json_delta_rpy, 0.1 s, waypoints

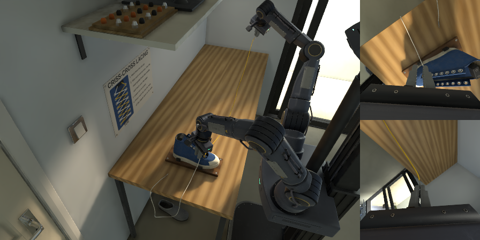R 316 -653 525, 4 -62 -78, 80 -45 40, 2. L 488 64 179, 11 -5 -99, 74 -66 11, 13. Base. Camera 363 818 1047, 21 -73 -65, -96 -28 0

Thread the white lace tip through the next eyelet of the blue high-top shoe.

{"right": {"position": {"x": 15.4, "y": 55.0, "z": -38.6}, "rotation": {"roll": 7.6, "pitch": -1.6, "yaw": -6.5}, "grip": 0.03}, "left": {"position": {"x": 15.3, "y": 28.5, "z": 6.0}, "rotation": {"roll": 1.8, "pitch": 3.1, "yaw": -8.7}}, "base": {"forward": 0.2, "left": 0.0, "turn_left": 0.0}}
